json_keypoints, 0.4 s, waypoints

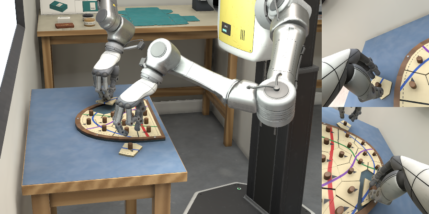R 580 -66 50, -1 0 -100, 84 55 -1, 7, tips 16 38 134, 25 61 135, 7 61 135, -10 45 64. L 630 247 61, 0 -1 -100, -97 -24 0, 30, tips 15 -27 134, 26 -74 135, 7 -74 135, -11 -44 71. Base. Camera 1172 1552 679, -41 -84 -36, -90 44 1
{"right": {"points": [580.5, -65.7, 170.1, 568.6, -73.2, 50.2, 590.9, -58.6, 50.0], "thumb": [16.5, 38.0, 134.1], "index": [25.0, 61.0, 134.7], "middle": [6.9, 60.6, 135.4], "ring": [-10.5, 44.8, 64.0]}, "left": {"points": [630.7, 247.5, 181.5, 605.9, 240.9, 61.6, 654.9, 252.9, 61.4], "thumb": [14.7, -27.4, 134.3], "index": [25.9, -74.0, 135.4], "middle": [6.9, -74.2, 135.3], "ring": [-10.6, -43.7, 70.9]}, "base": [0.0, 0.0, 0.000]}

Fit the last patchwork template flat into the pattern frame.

{"right": {"points": [579.0, -63.9, 165.5, 570.2, -69.6, 45.6, 586.8, -58.4, 45.5], "thumb": [16.5, 42.0, 133.1], "index": [26.0, 61.0, 134.7], "middle": [7.1, 57.0, 133.7], "ring": [-10.5, 44.8, 64.6]}, "left": {"points": [637.9, 266.2, 166.3, 613.6, 258.0, 46.4, 661.0, 275.1, 46.2], "thumb": [14.6, -27.5, 134.3], "middle": [6.9, -74.1, 135.4], "ring": [-10.6, -43.9, 70.6]}}
